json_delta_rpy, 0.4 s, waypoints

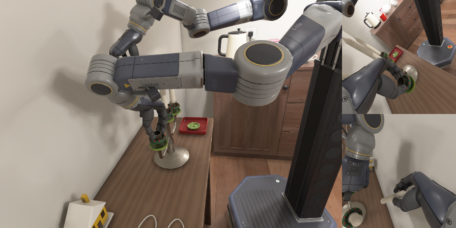R 630 122 1104, 0 0 -100, 89 46 0, 11, tips 15 32 125, 24 58 125, 6 58 126, -10 41 61, -21 40 55. L 552 242 968, 0 0 -100, 52 85 0, 22, tips 17 -28 124, 24 -65 125, 6 -66 125, -10 -42 56, -22 -41 51. Base. Camera 465 731 1288, 7 -88 -48, -99 -2 -11

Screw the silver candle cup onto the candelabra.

{"right": {"position": {"x": -0.4, "y": 0.1, "z": 0.1}, "grip": 0.00, "thumb": {"thumb_x": -0.4, "thumb_y": 3.9, "thumb_z": -1.0}, "index": {"index_x": -1.0, "index_y": -1.8, "index_z": -0.4}, "middle": {"middle_x": -0.1, "middle_y": -2.6, "middle_z": -1.0}, "ring": {"ring_x": -0.1, "ring_y": 0.2, "ring_z": -0.1}, "little": {"little_x": 0.3, "little_y": 0.0, "little_z": -0.1}}, "left": {"position": {"x": -1.0, "y": -0.4, "z": 0.1}, "rotation": {"roll": 0.2, "pitch": 0.0, "yaw": 40.7}, "grip": 0.28, "thumb": {"thumb_x": 0.0, "thumb_y": 2.0, "thumb_z": 0.0}, "index": {"index_x": -0.1, "index_y": -1.8, "index_z": -0.1}, "middle": {"middle_x": 0.0, "middle_y": -2.0, "middle_z": -0.2}, "ring": {"ring_x": -0.1, "ring_y": -0.2, "ring_z": -0.2}, "little": {"little_x": 0.3, "little_y": 0.0, "little_z": 0.0}}, "base": {"forward": -0.1, "left": 0.1, "turn_left": 0.0}}
